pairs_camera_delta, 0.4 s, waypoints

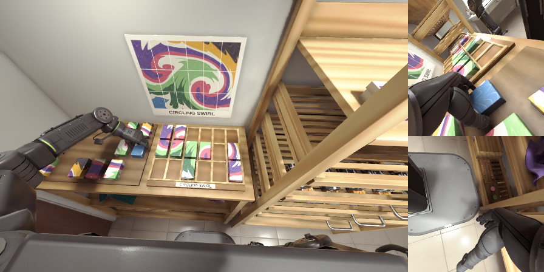R 217 626 749, 32 89 34, -43 -18 89, 81, tips 13 -10 103, 18 89 104, 3 90 105, -11 90 102, -24 88 86. L -301 54 702, 0 60 80, -100 -7 5, 40, tips 12 -3 104, 12 -76 105, 5 -36 62, -9 -34 55, -18 -33 50. Base. Camera 1487, 0 -60 -80

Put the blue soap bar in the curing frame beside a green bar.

R: position x=+0 y=+0 z=+0 thumb thumb_x=+0 thumb_y=+0 thumb_z=+0 index index_x=+0 index_y=+0 index_z=+0 ring ring_x=+0 ring_y=+0 ring_z=+0 little little_x=+0 little_y=+0 little_z=+0 | L: position x=+0 y=+1 z=+2 rotation rx=+0.0 ry=-0.1 rz=+0.0 grip=-6 thumb thumb_x=+0 thumb_y=-5 thumb_z=+0 index index_x=+0 index_y=+5 index_z=+0 middle middle_x=+0 middle_y=+0 middle_z=+0 ring ring_x=+0 ring_y=+0 ring_z=+0 little little_x=+0 little_y=+0 little_z=+0 | base forward=+0 left=+0 turn_left=+0.0
